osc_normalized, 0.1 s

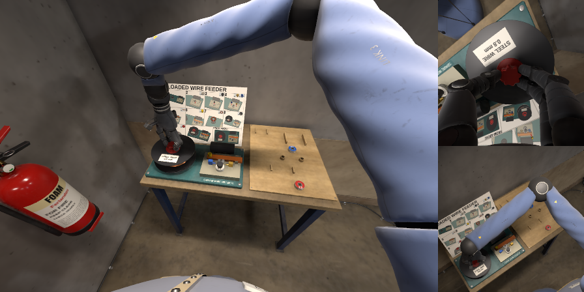R 617 297 108, 0 1 -100, 58 81 0, 31, tips 0 -30 176, 15 24 178, -15 22 178. Camera 137 12 613, 70 10 -71, 15 -99 0

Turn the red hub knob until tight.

[0.000, 0.000, 0.000, 0.000, 0.000, 0.000, 0.76, 0.000, -0.035, 0.009, 0.000, 0.035, 0.010, 0.000, 0.028, 0.009]
